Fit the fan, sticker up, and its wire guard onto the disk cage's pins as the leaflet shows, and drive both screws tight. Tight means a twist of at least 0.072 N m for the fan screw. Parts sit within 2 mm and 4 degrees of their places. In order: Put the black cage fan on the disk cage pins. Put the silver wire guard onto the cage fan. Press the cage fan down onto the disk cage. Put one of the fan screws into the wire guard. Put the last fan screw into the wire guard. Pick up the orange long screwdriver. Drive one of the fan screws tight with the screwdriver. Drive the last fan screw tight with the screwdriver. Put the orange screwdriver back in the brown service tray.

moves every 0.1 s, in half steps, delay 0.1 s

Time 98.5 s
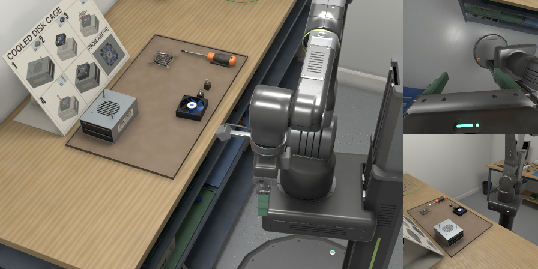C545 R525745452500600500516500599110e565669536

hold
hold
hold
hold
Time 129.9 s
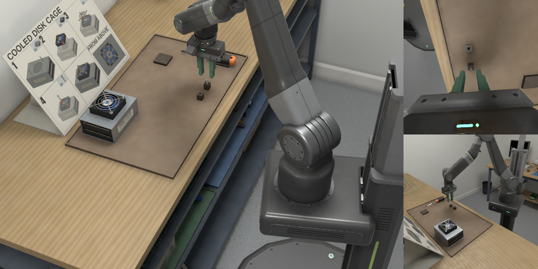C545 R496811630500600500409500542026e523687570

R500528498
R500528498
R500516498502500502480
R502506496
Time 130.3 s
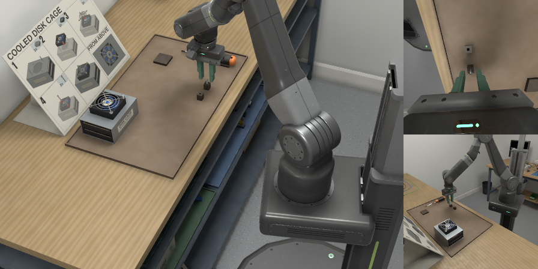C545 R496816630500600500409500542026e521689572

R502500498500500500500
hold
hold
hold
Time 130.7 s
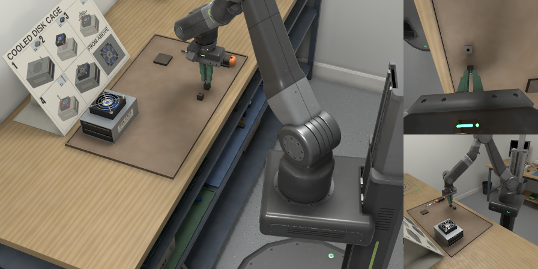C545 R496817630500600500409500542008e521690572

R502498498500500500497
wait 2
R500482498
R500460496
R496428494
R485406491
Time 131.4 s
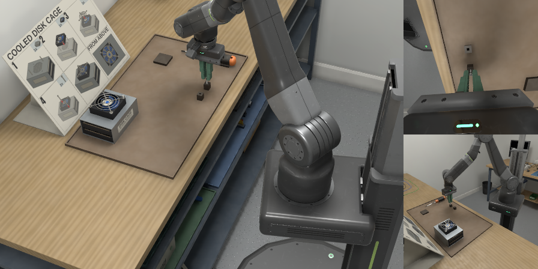C545 R496813630500600500409500542008e522688571

R463402478
R438414465
R413442454
R397468449
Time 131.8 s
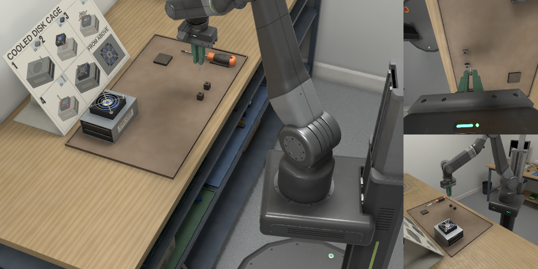C545 R485792625500600500409500542008e525681558

R391486446
R391492444
R391496444
R391496444
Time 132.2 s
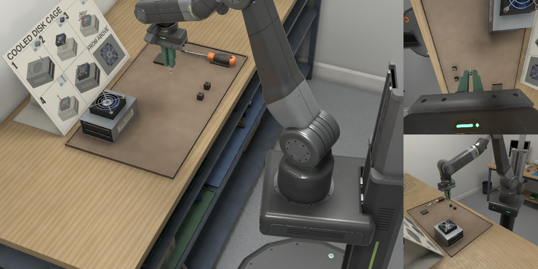C545 R462789613501600500409500542008e515684554

R391496444
R391494444
R391494444
R391494444
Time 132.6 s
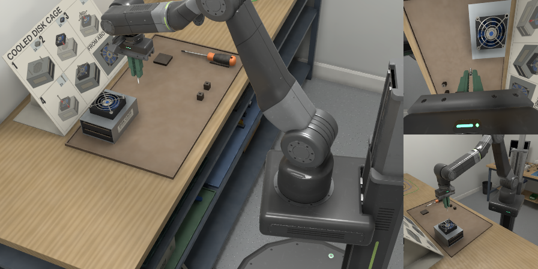C545 R438788602501600500409500542008e503690550

R393494444
R395498445
R414512456
R438526467
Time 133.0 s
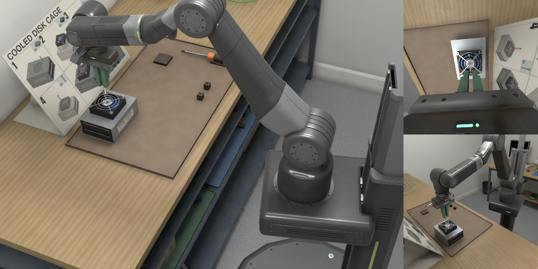C545 R415788590501600500409500542008e490699547

R467526482
R490518493
R502508500
hold
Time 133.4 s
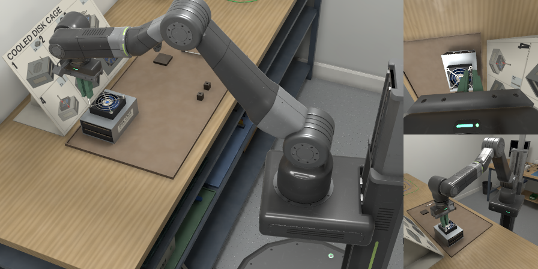C545 R409793587500600500409500542008e486703546

R502500500
hold
hold
R502502500
R502506500
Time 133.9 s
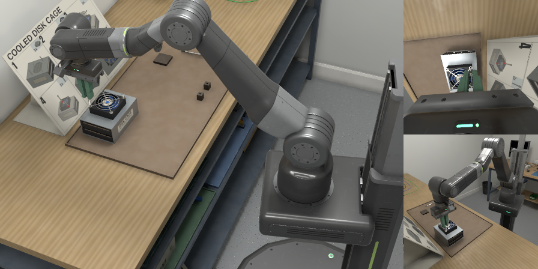C545 R409793587500600500409500542008e486703546

R502510500
R502510500
R502508500
R502508500
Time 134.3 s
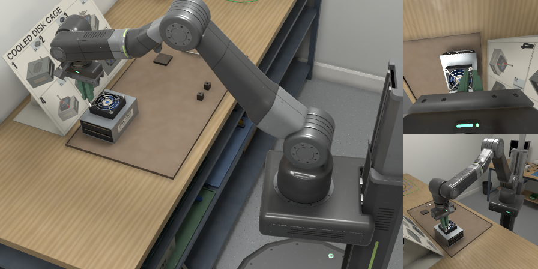C545 R409795587500600500409500542008e485704547

R502508500
R502508498
R502508498
R502510498
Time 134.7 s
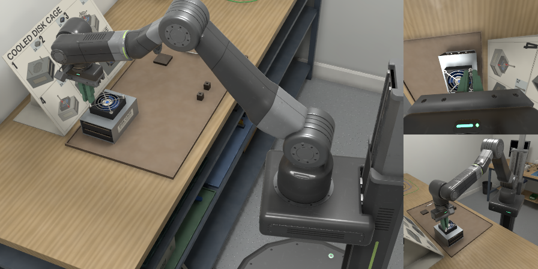C545 R409798588500600500409500542008e485704547

R502510500
R502510500
R502508500
R502508498
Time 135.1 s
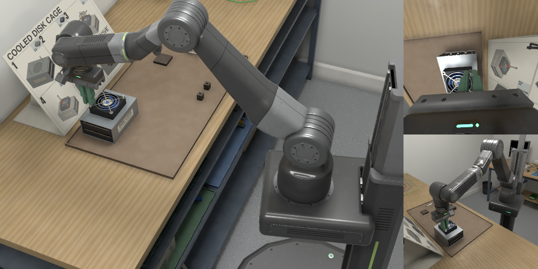C545 R409800588500600500409500542008e484705547

R502510498
R502510498
hold
R502498500
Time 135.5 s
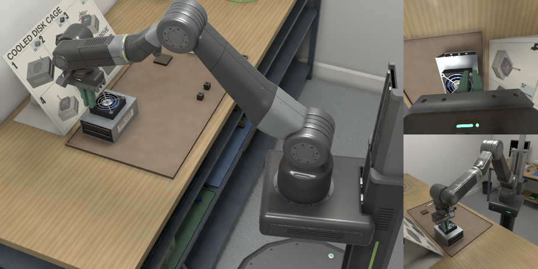C545 R409802587500600500409500542008e483706547

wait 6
R502498500500500500518
hold
hold
hold
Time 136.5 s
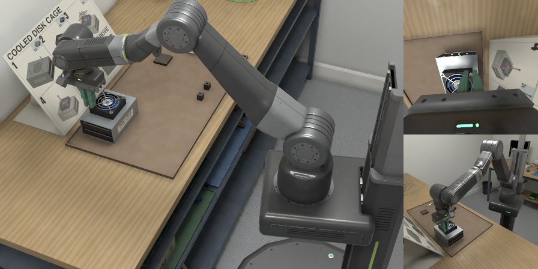C545 R409802587500600500409500542016e484706547

hold
hold
R502496498500500500532
R502480500500502500500
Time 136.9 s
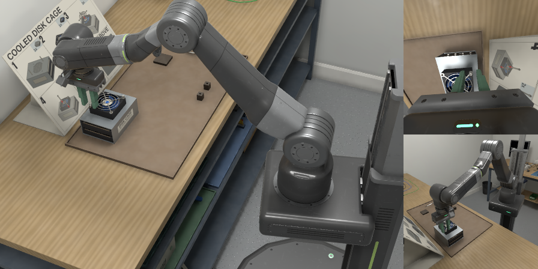C545 R409802588500600500409500542047e484706547

R508464502498508502500
R529458513494526502500
R553462525486548503500
R572472538478570505500
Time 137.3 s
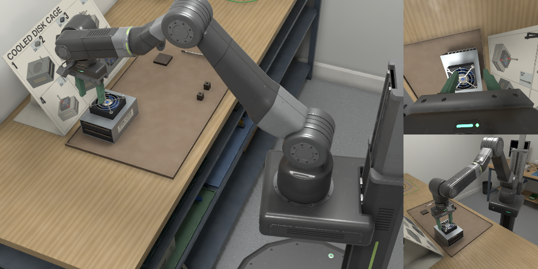C545 R414794590498600495419502559058e489700549

R580482544474582507500
R582486544472586505500
R580488542470586506500
R578490542468586506500
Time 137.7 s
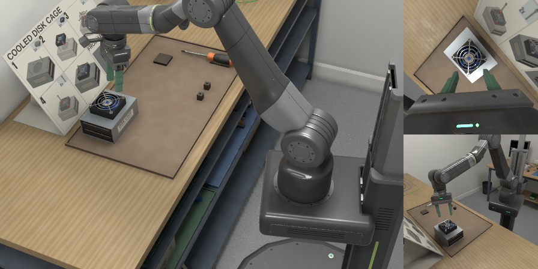C545 R431792600485597480468515594058e503692557

R576494542466584506500
R574496542464584506500
R572496542462582506500
R570498542460580506500
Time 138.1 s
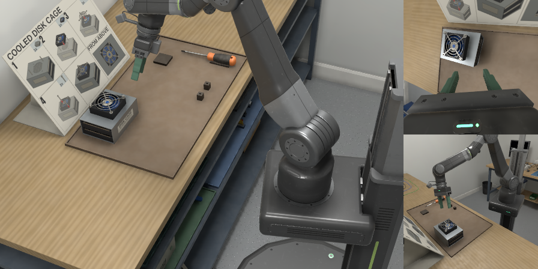C545 R447791609464589471526540588058e516688564

R568500542458580506500
R568502542456580508500
R570502544454578510500
R570504544452574511500
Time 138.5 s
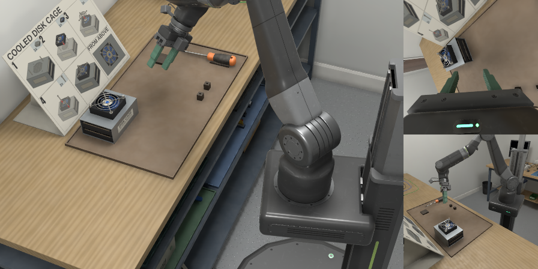C545 R460791618444578471561562550058e525686569

R570506544449572513500
R571510546447572515500
R571512548445572517500
R571514548443568519500
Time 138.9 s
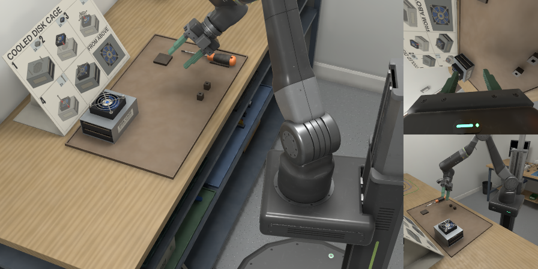C545 R475793628423561480564576486058e536687577

R573516550443566521500
R577518552441564523500
R579520554441564525500
R579524556439562529500
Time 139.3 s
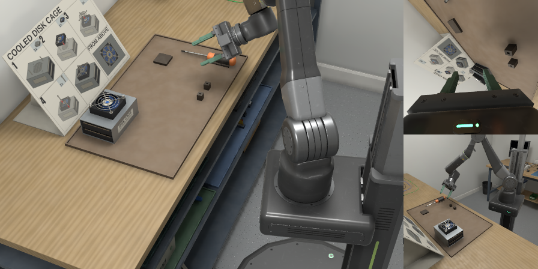C545 R493798641409541502525561425058e551693590

R581526556440560531500
R583530556442556535500
R581530554446552535500
R569530546456544530500
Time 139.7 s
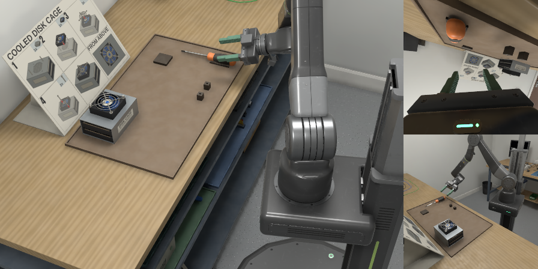C545 R510804653407524528477522405058e564702601

R552522535467534526500
R533514520479522517500
R519508511488512509500
hold
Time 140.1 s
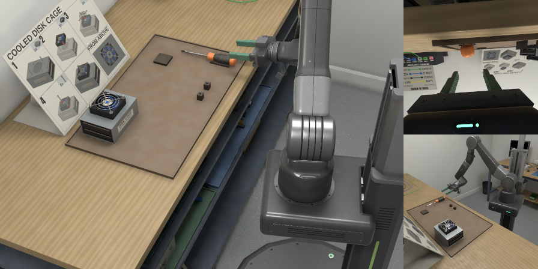C545 R519808659410517541459500409058e570707605

hold
R500500498
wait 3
R498498498
R496498498
hold
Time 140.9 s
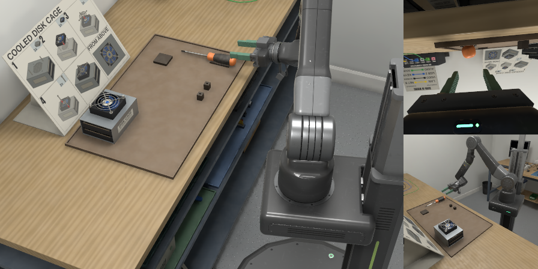C545 R519808659410517541458500409058e571708605

R498500498
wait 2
R492510502498500496488
R484522505493500488500
R472536509491500478500
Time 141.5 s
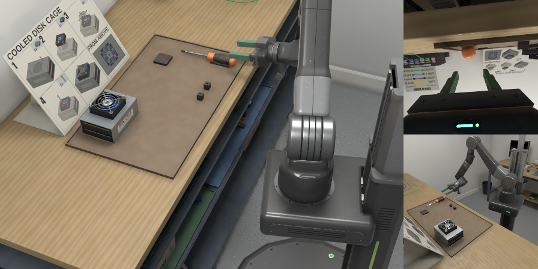C545 R518809659411518541459500409058e570708606

R467546514489500475500
R469546514491500478500
R476538509495500486500
R486526503498500494500
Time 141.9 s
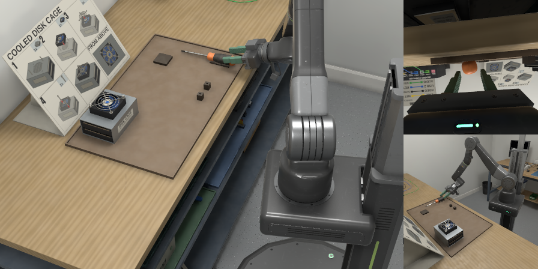C545 R512818662414535539459500409046e563708607

R492514500498500498460
R498506500500500500460
R498502498500500500490
R500502498500500500490
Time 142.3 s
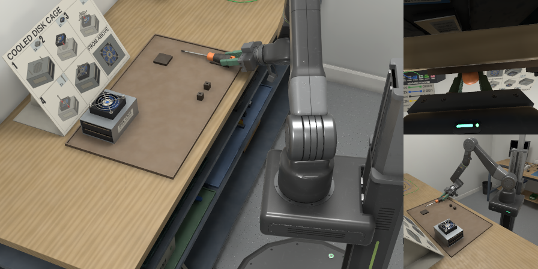C545 R510821663415537538459500409033e561710608

R500502498500500500490
R508502496
R516500491
R519502489
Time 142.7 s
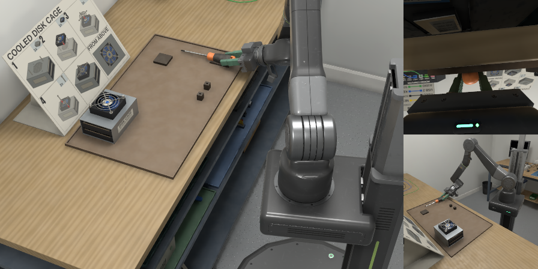C545 R511821663415536538459500409032e562711609

R517502489
R512502491
R508502494500500498510
R504502496500500498509
